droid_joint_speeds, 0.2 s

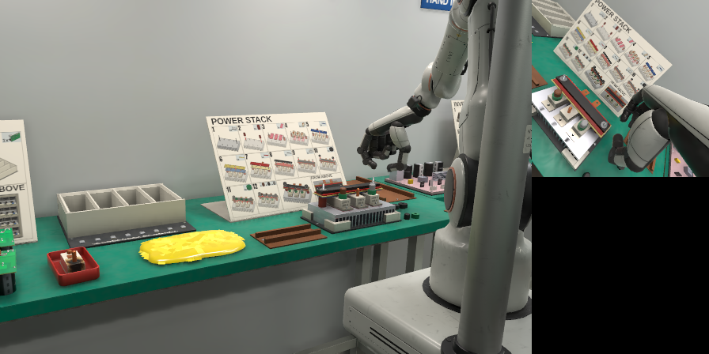R joints 39 15 104 29 55 -97, 576 -260 123, 1 1 -100, 96 29 1, 17, tips 24 40 155, 24 94 157, 9 62 105, -14 57 93, -30 56 84. Torso joints 428. Base. Camera -399 670 398, 85 -48 -22, -49 -87 2

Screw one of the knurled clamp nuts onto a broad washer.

[-0.01, -0.13, 0.18, 0.04, -0.75, 1.13, 0.88, 0.000, 0.000, 0.000, 0.000, 0.000, 0.000, 0.000, 0.000, 0.000, 0.000, 0.000, 0.000, 0.000, 0.000, 0.000, 0.000, 0.000, 0.000, 0.00]
